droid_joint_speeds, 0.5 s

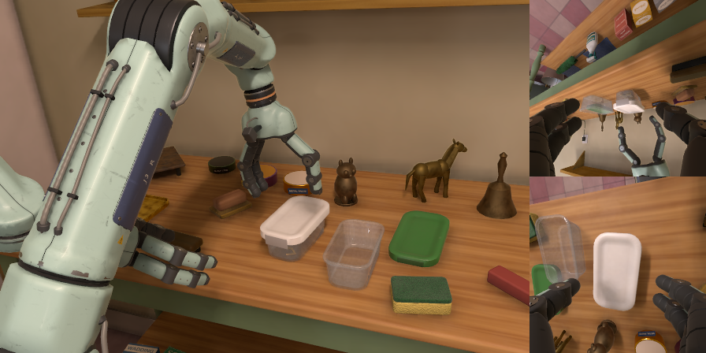R joints -7 36 -13 74 -49 84 -93, 667 -359 135, -1 -19 -98, 28 94 -19, 112, tips 0 -68 177, 15 66 178, -15 66 178. L joints -42 36 20 133 -142 48 29, 421 -233 127, 61 -53 -58, 65 76 0, 113, tips 0 69 177, 15 -67 178, -15 -67 178. Torso joints 456. Camera -234 -581 597, 87 25 -43, 24 -97 -8

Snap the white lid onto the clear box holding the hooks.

[-0.07, -0.14, -0.01, 0.14, -0.04, 0.04, 0.03, 0.26, 0.000, 0.000, 0.000, 0.000, 0.000, 0.000, 0.000, 0.000, 0.000, 0.00, 0.00, 0.00, 0.00, 0.00, 0.00, 0.00, 0.25, 0.000, 0.000, 0.000, 0.000, 0.000, 0.000, 0.000, 0.000, 0.000, 0.000]
